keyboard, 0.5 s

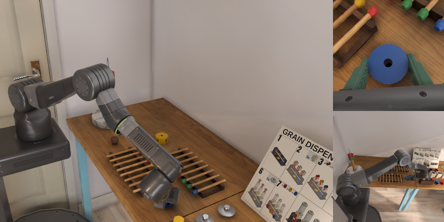R 17 776 902, 16 74 65, 97 0 -24, 57. Camera 800, 1 44 90, 100 -2 0

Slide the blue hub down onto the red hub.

> a24 r70 w58 q5 x12
